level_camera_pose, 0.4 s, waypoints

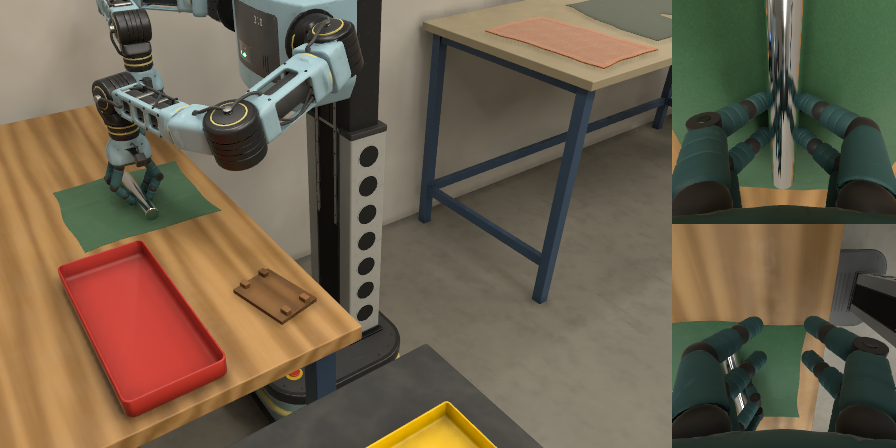R -421 593 1308, 0 100 0, 84 0 54, 35, tips 19 -26 131, 19 25 131, -19 25 131, -19 -25 131. L -417 667 1132, 0 100 0, -84 0 -54, 20, tips 19 18 129, 19 -19 130, -19 -19 130, -19 18 130. Base. Camera 685, 0 55 84, 100 0 0
R395648577500600500584500554035t500500500i500500500m500500500r500500500 L396667533500600500416500446020t500500500i500500500m500500500r500500500 B500500500

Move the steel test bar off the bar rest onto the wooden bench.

L396667533500600500416500446028t500504500i500495500m500495500r500504500
